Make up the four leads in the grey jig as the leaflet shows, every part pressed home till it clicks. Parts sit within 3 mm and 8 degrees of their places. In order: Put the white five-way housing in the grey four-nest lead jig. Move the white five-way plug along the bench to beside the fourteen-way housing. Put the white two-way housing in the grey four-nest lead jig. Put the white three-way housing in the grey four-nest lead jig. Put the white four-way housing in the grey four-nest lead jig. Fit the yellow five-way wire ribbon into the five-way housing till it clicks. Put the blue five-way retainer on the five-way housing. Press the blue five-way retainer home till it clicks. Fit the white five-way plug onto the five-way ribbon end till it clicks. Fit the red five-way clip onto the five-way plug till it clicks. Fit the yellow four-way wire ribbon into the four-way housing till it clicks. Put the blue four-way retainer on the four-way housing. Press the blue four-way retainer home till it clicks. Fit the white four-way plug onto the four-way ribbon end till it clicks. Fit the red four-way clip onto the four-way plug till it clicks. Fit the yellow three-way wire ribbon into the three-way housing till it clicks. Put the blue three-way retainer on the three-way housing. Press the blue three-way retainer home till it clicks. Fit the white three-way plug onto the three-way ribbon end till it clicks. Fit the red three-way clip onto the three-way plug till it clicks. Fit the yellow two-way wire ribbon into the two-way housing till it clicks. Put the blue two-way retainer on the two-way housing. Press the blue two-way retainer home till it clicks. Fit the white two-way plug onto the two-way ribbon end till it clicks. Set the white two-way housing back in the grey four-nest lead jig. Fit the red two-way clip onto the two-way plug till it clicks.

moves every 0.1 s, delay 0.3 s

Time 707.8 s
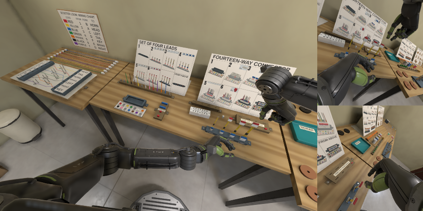C549 R611606328502600508597500475007t515531625i515562626m506544574r490540566l479539560e624551266 L577635305589539475473502404014t515468624i524439625m506439625r490460566l478461559e451614289 E506549

R495508508
R490518518
R485527528
R482532535
R481533537
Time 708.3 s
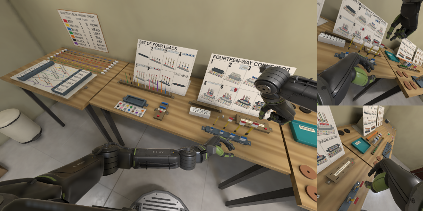C549 R610608330502600508597500475007t515531625i515562626m506544574r490540566l479539560e623551267 L576635305589539475473502404014t515468624i524439625m506439625r490460566l478461559e451614289 E506549

R481532537
R481532536e465517532
R482532536e461516531
R484532532
R487531525
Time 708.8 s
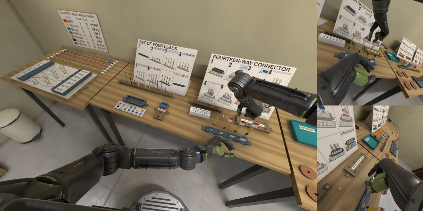C549 R600627350502600507597500475007t515531625i515562626m506544574r490540566l479539560e605562288 L576635305589539475473501404014t515468624i524439625m506439625r490460566l478461559e451614289 E506549

R492526514
R497519504
R499509499
hold
hold
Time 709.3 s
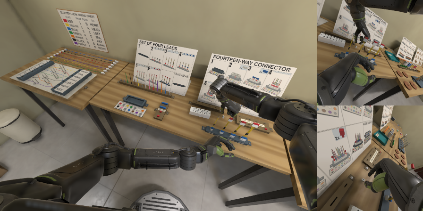C549 R594643363502600507597500475007t515531625i515562626m506544574r490540566l479539560e591569297 L577635305589539475473501404014t515468624i524439625m506439625r490460566l478461559e452614289 E506549

hold
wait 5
R500499498
hold
hold
R499498499
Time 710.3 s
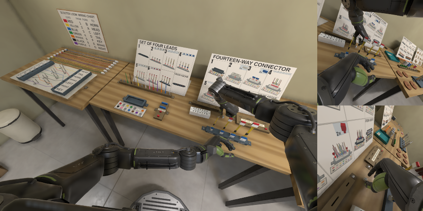C549 R594646364502600508597500475007t515531625i515562626m506544574r490540566l479539560e590571297 L577635305589539475473501404014t515468624i524439625m506439625r490460566l478461559e452614289 E506549

hold
R499499499
R500504499500499500500
R500509499501498500500
R500511499
R499510499
R499505499
